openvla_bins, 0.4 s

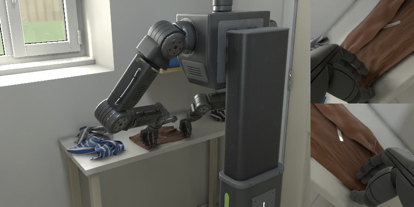R 147 149 1592, 3 96 28, -56 -22 80, 21, tips 12 23 105, 17 57 105, 4 56 105, -10 58 103, -24 59 92. L -12 182 1499, 5 96 29, 49 23 -84, 23, tips 12 -21 105, 18 -57 105, 0 -57 106, -11 -57 102, -23 -59 92. Base. Camera 1420, -3 -96 -29

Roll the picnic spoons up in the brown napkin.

129 130 128 129 130 127 68 128 128 128 128 128 128 128 128 128 128 128 128 128 128 128 128 129 128 128 128 128 72 128 128 128 128 128 128 129 128 128 128 128 128 128 128 128 128 128 128
